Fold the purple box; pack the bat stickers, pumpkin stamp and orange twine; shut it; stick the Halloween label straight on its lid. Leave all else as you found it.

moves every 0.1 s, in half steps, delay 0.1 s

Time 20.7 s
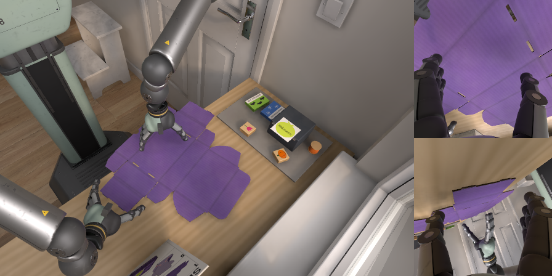C555 R443692325508560579409472531126t500424645i523573647m500574647r477574647e382598311 L473689378501600498600499508126t500575645i523427647m500426647r477426647e505588437

R491518508 L474506510502564507500
L474508508502564507500
L475508507503564505500
L477510507503562505500
L479512506503552505500
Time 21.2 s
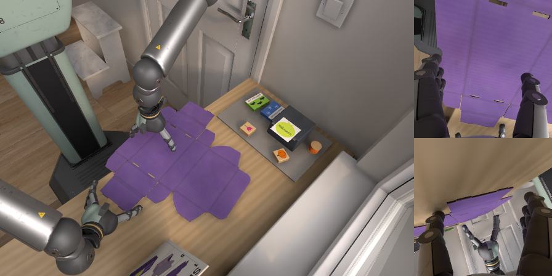C555 R441695326509561579409473531126t500424645i523573647m500574647r477574647e380600310 L465691380496600504586505449126t500576645i523426647m500426647r477426647e504587432

L485518506503540505500
L492524504501522503500e494510487
R496504505 L497530503e495510490
R486504510 L497520501
R474504517501502504500
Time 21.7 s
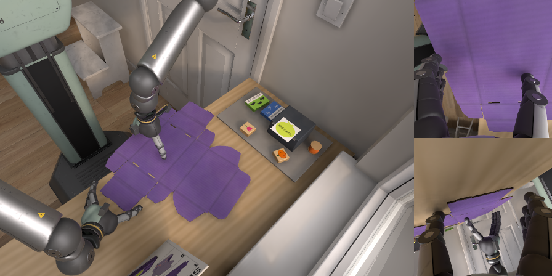C555 R441695326509561579409473531126t500424645i523573647m500574647r477574647e380600310 L462697381495600507566509426126t500576645i523426647m500426647r477426647e502589429

R468504521t500502501
R465502522503502505500t500504502 L500502500
R463502522503504505500t500505503
R466502520t500506503
R466502520501502504500t500507503 Lt500499500
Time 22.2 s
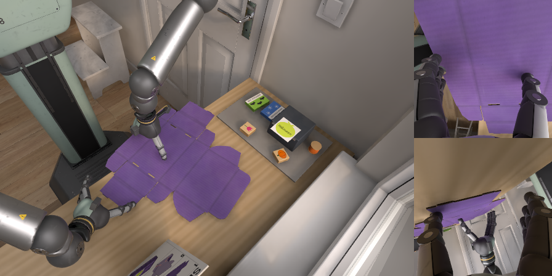C555 R434695330511561579409473533126t500421643i523573647m500574647r477574647e370599305 L462697381495600506567507426126t500576645i523426647m500426647r477426647e502589429

R466502520501502504500t500507503 L499502502
R477502513t500507503
Lt500499501
hold
hold
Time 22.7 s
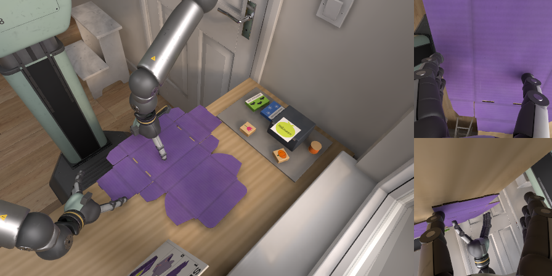C555 R429695334512561579410473534126t500424645i523573647m500574647r477574647e363599301 L462697381495600506567507426126t500576644i523426647m500426647r477426647e502589429

R503486490501496503500
R514470475501492503500 Lt500497501i500502500m500502500r500502500
R537466464501492503500t500502500 L499504497497494497500t500496501i500501500
R551474460t500498499 L496506492490490491500t500490503i500504501m500505501r500505501
R564488460499498502500t500496498 L495508496482492484500t500482505i500509502m500508503r500509503
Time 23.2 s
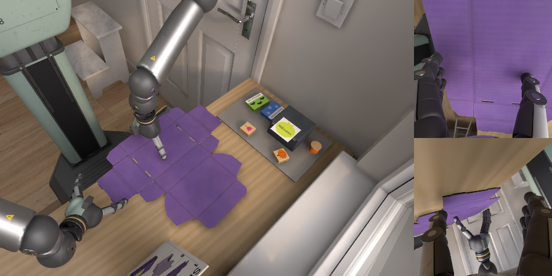C555 R432690328508560579409472531126t500428647i523573647m500574647r477574647e370595304 L462697380497600504568505427126t500575645i523428647m500428647r477428647e502590429

R571502462 L494506500478496478500t500474506i500513504m500513504r500513504
R570518479 L492506504473498472500t500481504i500510503m500509503r500509503
R561526494 L492508506468498469500t500492501i500505501m500505501r500505501
R535520503 L494508506465498465500t500499499i500502500r500502500
R512508508 L494508504468500469500t500501499m500501500r500501500
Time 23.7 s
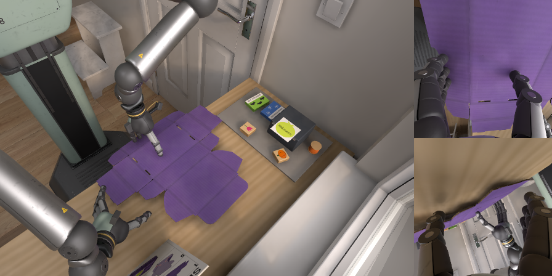C555 R451692320507560579409471529126t500425645i523573647m500574647r477574647e393607323 L461699380518597482568475431104t500556650i523436650m500435649r477435649e501593428

R516502522e506504508 L497506501480500479500t500504498i500500499m500500499r500500499
R534500543e514502515 Lt500506498i500498499m500498499r500498499
R543498554500500500500 Lt500508498i500497499m500497499r500497499
R545500555 Lt500508498i500497499m500497499r500497499
R545500555e518510529 Lt500508498i500497499m500497499r500497499
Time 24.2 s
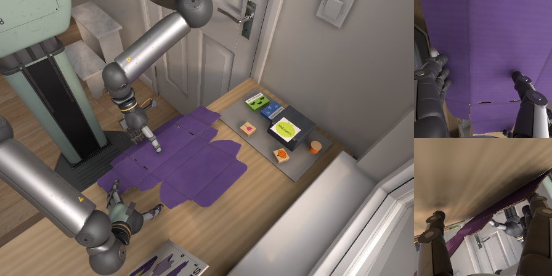C555 R459693328507560580409471529126t500424645i523577646m500574647r477574647e397610328 L460699380532589468563455436109t500561648i523434648m500434648r477434648e499598425

R538500550i500496501 Li500497499r500497499
R521498532i500495501 Lt500505498m500498499
hold
Ri500495502 L498502499t500503499i500498499
Lm500499500r500498500
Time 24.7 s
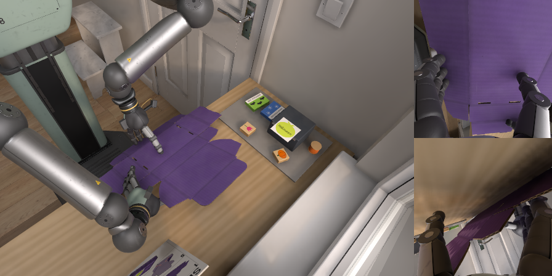C555 R468693337506560579409471529126t500424645i523576645m500574647r477574647e400611333 L461699380532589468563455437120t500569646i523432647m500431647r477432647e499598425

R496496501 Lt500502500m500499500
R496482501i500494503
R493466502 L500502500500498500500m500499500
R493460502i500497501 L500500500508498509500
R492466504i500502499 L503498499517500518500
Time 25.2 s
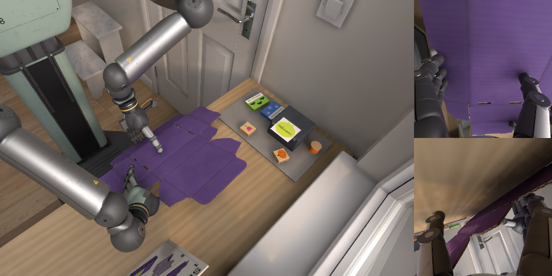C555 R467690337507560579409471530126t500424645i523571648m500574647r477574647e399605329 L460699380532590469563455437124t500571645i523430647m500430647r477430647e499598425

R492474504 L504498495520500521500
R492480504i500503499 L504500495522498522500
R492484504 L504502495524498524500e506480506
R494490504 L504502495524500524500
R494492504 L504504495525500525500
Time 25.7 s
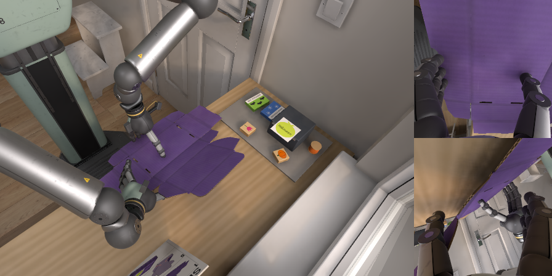C555 R466684338507560580409471530126t500424645i523574647m500574647r477574647e397598323 L461699380515598486570480431126t500574645i523430647m500430647r477430647e502592429

R494494504 L504506495525500525500
R496494505 L503508497525500525500
R496496505 L503508497525500525500
R496496505t500501501 L503512499519500519500t500498501
Lt500497501
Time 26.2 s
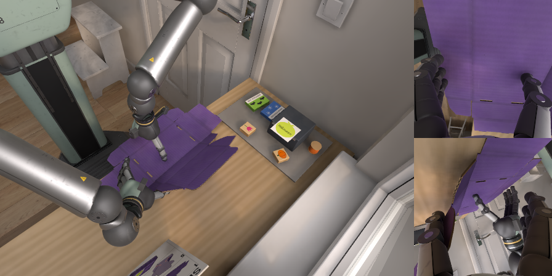C555 R465683339507560579409471530126t500424644i523574647m500574647r477574647e396597322 L462698379496600504571506430126t500575644i523430646m500429647r477430647e501590428

Rt500502501 Lt500496502
hold
R499500502t500503501 Lt500496502
Lt500496502
R500500500500500500500 L500500500500500500500t500496502
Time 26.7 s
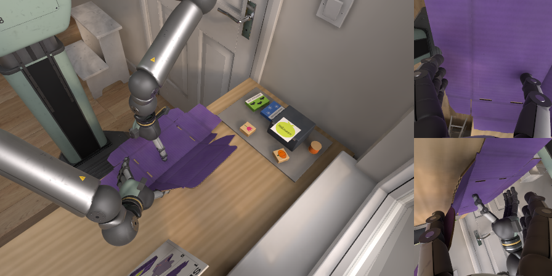C555 R465683339507560579409471530126t500424645i523574647m500574647r477574647e396597322 L462697378495600505571506430126t500574644i523430646m500429647r477430647e501590428

Lt500495502
hold
hold
Lt500499500
R495496503 L497502503504500506500t500499500
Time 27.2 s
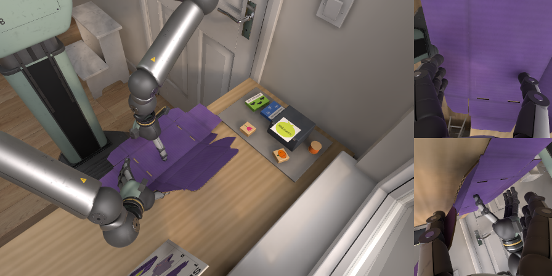C555 R465683338507560580409471530126t500425645i523574647m500574647r477574647e396597321 L462697378497600503571505430124t500571646i523430646m500429647r477430647e502590428

L497508503508500509500t500499500
R495498503t500501500 L497514503510502509500
R494498504499498497500 L496520505513502513500
R495498503 L496524505513500513500
Rt500501501 L498526506513500513500
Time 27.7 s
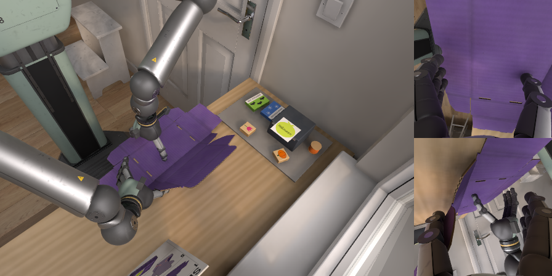C555 R464682339507560579409472530126t500424645i523574647m500574647r477574647e395596321 L462697379493600506571509430126t500575644i523430646m500429647r477430647e502590428

R500500500500498500500
Lt500494503
Lt500494503
R496498505t500502501 Lt500493503
R481490521 Lt500493503
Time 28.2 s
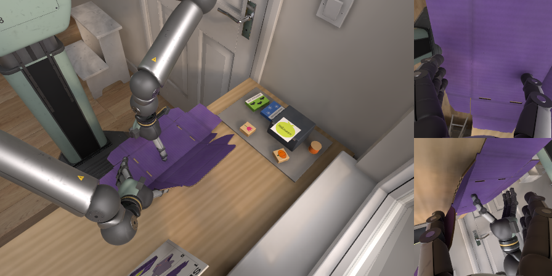C555 R464682339507560579409472529126t500424645i523574647m500574647r477574647e395596321 L462697379494600505571508430126t500575644i523430646m500429647r477430647e502590428

R467482538t500503501 Lt500492503
R459482543
R456490545 L498524506t500492504
R457498543t500505502
R460504540t500506502 Lt500491504
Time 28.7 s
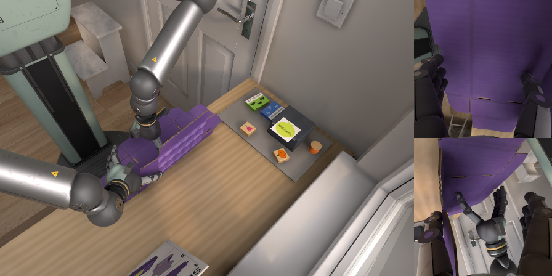C555 R455679349508561579409473530126t500422644i523574647m500574647r477574647e384591310 L462697378494600505571508430126t500574644i523430646m500429647r477430647e502590428

R476504522
R497504501t500506503
R524504476 Lt500491503
R543506459 Lt500490503
R549516453t500504502
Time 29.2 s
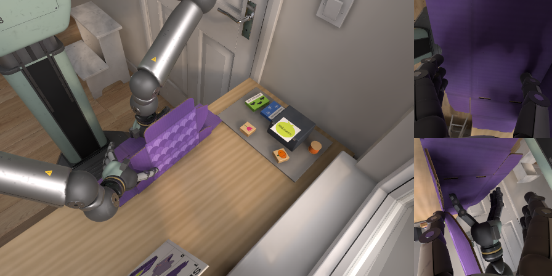C555 R454680349507560579408472529126t500425645i523574647m500574647r477574647e381592309 L462697378494600505571508430126t500574645i523430646m500429647r477430647e502590428

R548526457 Lt500490503
R543538459t500502500
R535538465
R518522483t500498499 Lt500490503
Rt500496499 L496526507515502513500
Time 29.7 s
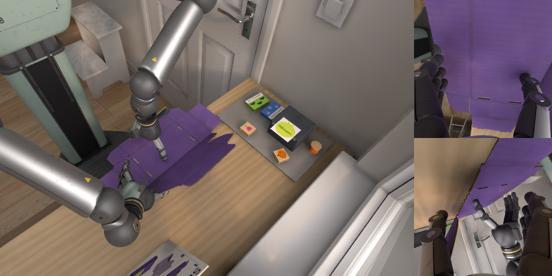C555 R465688339506560580409472529126t500429647i523574647m500574647r477574647e397601324 L462697378494600505571508430126t500573645i523430646m500429647r477430647e502590428

R501500498t500496499
hold
Rt500499499
hold
Lt500489503
R501502498
Lt500489504
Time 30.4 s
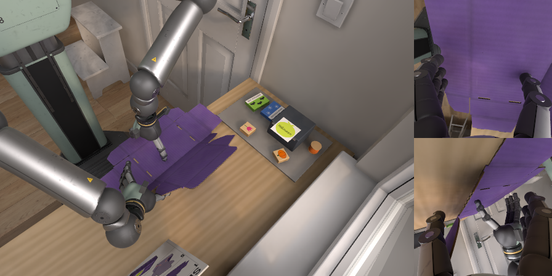C555 R465688339507560579409472529126t500425645i523574647m500574647r477574647e398602326 L462697378494600505571508430126t500573645i523430646m500429647r477430647e502590428

Lt500489504
hold
hold
R496510494
R494518492 L496522507t500488504
R496514494 L495510509511502510500
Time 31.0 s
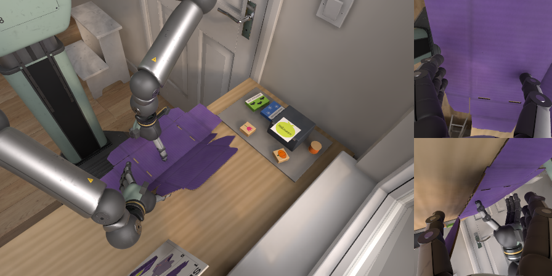C555 R465689338507560579409472529126t500424645i523574647m500574647r477574647e398603327 L462697378494600505571508430126t500573645i523430646m500429647r477430647e502590428

L492498510508504507500t500489504i500498500m500499500r500498500
L484488516503504503500
R494496504 L475484525499502497500t500492503m500498499
L469488532492500491500t500504500i500498500m500497500r500498500
L466494533489500488500t500510498
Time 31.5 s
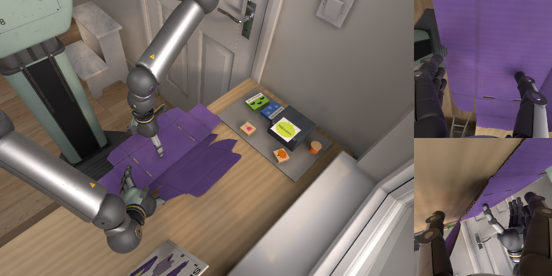C555 R465691337507560579409472529126t500424645i523574647m500574647r477574647e398605327 L459695381495600505570507429118t500564648i523428646m500428647r477428647e502589429

L476498522t500511497
hold
L498500499500500500500
hold
hold
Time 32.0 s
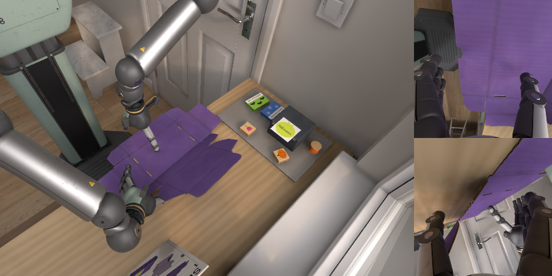C555 R465691337507560579409472529126t500424645i523574647m500574647r477574647e398605327 L455695385501600499570499429126t500575646i523426646m500425647r477426647e502590430

hold
R496498501 L497498501
L497498501
L497498503
hold
hold
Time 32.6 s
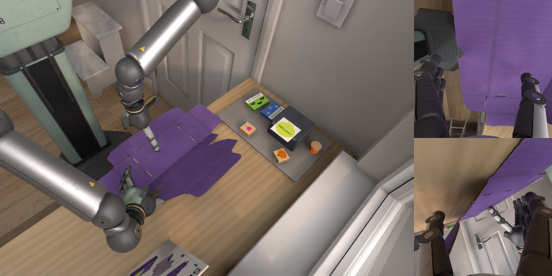C555 R465691337507560579409472529126t500424645i523574647m500574647r477574647e398605327 L455694386501600499570499429126t500575645i523426646m500426647r477426647e503590430

hold
Lt500502499i500498500m500499499r500498499
Lt500509495i500491496m500491496r500491496
Lt500518488i500481490m500481489r500481489
Lt500524482i500476484m500476484r500476484
Lt500521483i500479485m500480485r500479485
Lm500487490
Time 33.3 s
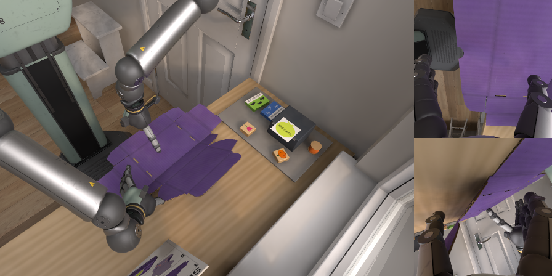C555 R465691337507560579409472529126t500424645i523574647m500574647r477574647e398605327 L455694386501600499570499429126t500588637i523410639m500410639r477411639e503590430

hold
hold
hold
L501518498490500491500
L504538495481500481500
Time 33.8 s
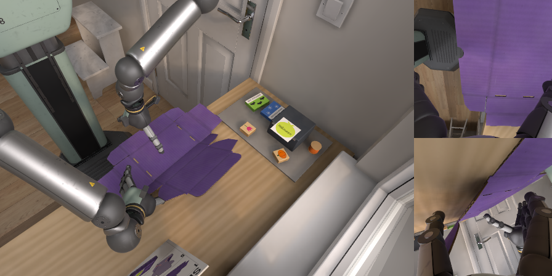C555 R465691337507560579409472529126t500424645i523574647m500574647r477574647e398605327 L455694386501600499570499429126t500602625i523398629m500397628r477398629e503590430

L501544496477500480500e491532495
L503544497477500480500
L503540497481500481500
L503536497483500482500
L501532496486500485500
